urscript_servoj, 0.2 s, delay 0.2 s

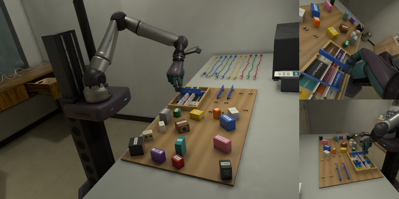R joints -81 47 -57 93 6 77 116, 422 213 868, 0 0 -100, 0 -100 0, 0, tips 15 40 124, 23 54 125, 6 53 126, -10 41 57, -21 39 56. Torso joints 576. Base. Camera 861 -785 1300, -49 77 -40, 87 47 -17
servoj([-1.4176, 0.8246, -0.9881, 1.6239, 0.1038, 1.3376, 2.0262])
rq_move(255)
set_thumb([0.015, 0.040, 0.124])
set_index([0.023, 0.054, 0.125])
set_middle([0.006, 0.053, 0.126])
set_ring([-0.010, 0.041, 0.057])
set_little([-0.021, 0.039, 0.056])
set_torso([0.576])
set_base([0.000, 0.000, 0.0000])

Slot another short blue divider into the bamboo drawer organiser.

servoj([-1.4162, 0.8647, -0.9711, 1.6174, 0.0898, 1.3247, 2.0178])
set_thumb([0.017, 0.057, 0.118])
set_index([0.022, 0.046, 0.122])
set_middle([0.005, 0.044, 0.121])
set_little([-0.020, 0.039, 0.055])
